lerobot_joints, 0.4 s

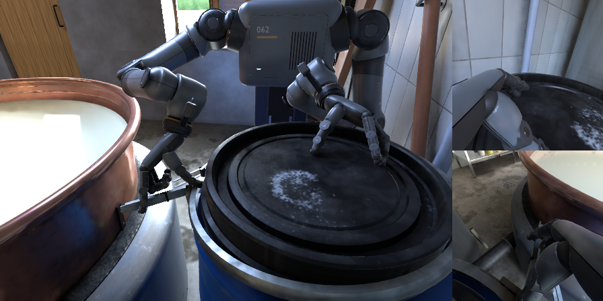R joints 28 59 -26 114 -145 87 -62, 564 -217 819, 37 38 -85, 40 -89 -22, 80, tips 7 -20 115, 29 108 123, 6 44 75, -13 40 67. L joints 0 15 -45 133 -49 -94 109, 474 130 906, 72 -19 -67, -41 -90 -18, 96, tips 18 11 122, 29 -106 123, 6 -107 125, -18 -109 120. Torso joints 543. Camera 970 -3 1189, -84 -19 -51, -20 98 -3
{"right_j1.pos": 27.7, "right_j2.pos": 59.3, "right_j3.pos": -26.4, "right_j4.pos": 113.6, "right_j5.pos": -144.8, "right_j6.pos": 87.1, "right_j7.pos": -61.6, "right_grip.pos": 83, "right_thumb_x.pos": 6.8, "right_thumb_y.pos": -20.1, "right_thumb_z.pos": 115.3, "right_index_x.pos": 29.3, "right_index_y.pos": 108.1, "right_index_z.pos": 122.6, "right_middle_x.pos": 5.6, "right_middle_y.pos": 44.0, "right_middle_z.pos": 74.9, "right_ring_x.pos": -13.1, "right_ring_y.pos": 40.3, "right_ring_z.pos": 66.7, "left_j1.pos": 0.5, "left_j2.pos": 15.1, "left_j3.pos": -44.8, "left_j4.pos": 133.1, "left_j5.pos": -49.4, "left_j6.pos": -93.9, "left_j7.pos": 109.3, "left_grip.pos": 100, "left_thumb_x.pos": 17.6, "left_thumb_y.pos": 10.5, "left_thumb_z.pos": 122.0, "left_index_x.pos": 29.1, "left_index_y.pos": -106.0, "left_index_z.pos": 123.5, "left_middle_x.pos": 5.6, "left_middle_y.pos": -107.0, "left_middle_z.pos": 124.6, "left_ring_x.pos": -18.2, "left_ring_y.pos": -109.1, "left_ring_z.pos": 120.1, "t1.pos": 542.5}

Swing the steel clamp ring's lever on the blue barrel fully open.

{"right_j1.pos": 39.3, "right_j2.pos": 56.0, "right_j3.pos": -37.3, "right_j4.pos": 107.7, "right_j5.pos": -142.9, "right_j6.pos": 103.8, "right_j7.pos": -38.5, "right_grip.pos": 67, "right_thumb_x.pos": 30.9, "right_thumb_y.pos": -8.8, "right_thumb_z.pos": 122.2, "right_index_x.pos": 29.3, "right_index_y.pos": 111.1, "right_index_z.pos": 120.6, "right_middle_x.pos": 5.6, "right_middle_y.pos": 44.0, "right_middle_z.pos": 74.8, "right_ring_x.pos": -13.1, "right_ring_y.pos": 40.3, "right_ring_z.pos": 66.6, "left_j1.pos": -0.2, "left_j2.pos": 15.1, "left_j3.pos": -44.0, "left_j4.pos": 131.2, "left_j5.pos": -48.2, "left_j6.pos": -93.3, "left_j7.pos": 110.7, "left_grip.pos": 88, "left_thumb_x.pos": 5.7, "left_thumb_y.pos": 5.6, "left_thumb_z.pos": 121.8, "left_index_x.pos": 29.1, "left_index_y.pos": -106.0, "left_index_z.pos": 123.5, "left_middle_x.pos": 5.6, "left_middle_y.pos": -107.0, "left_middle_z.pos": 124.6, "left_ring_x.pos": -17.2, "left_ring_y.pos": -94.8, "left_ring_z.pos": 124.2, "t1.pos": 541.9}
